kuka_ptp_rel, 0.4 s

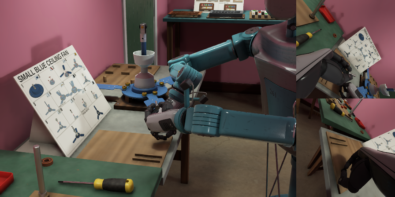R joints 87 26 -73 108 38 -86 65, 597 -54 19, 0 0 -100, 98 17 0, 2, tips 18 33 107, 18 57 108, 7 44 68. L joints 99 44 -75 75 141 -48 48, 676 104 205, -27 -96 -2, -84 22 50, 5, tips 15 -35 124, 24 -55 125, 6 -55 126. Torso joints 96. Base. Camera 1016 1044 616, -29 -89 -36, -95 32 -2

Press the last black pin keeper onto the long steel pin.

R: PTP_REL {A1 1.47, A2 -0.22, A3 1.41, A4 0.54, A5 1.80, A6 -1.87, A7 -0.50}
R: GRIP(0.0)
R: SET_middle({middle_x 0.0, middle_y 0.1, middle_z -2.4})
L: GRIP(0.0)
